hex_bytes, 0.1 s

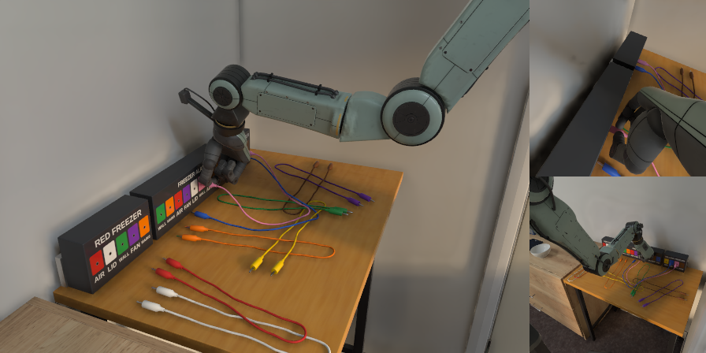R -129 450 929, -41 88 -23, 37 39 84, 0, tips 20 44 128, 25 67 131, 8 54 76, -13 52 67. Camera 494, 0 41 91, 100 0 0

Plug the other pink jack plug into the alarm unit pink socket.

7DB8077F1800800800FFF7CB77885F7DC888888800800800800800800
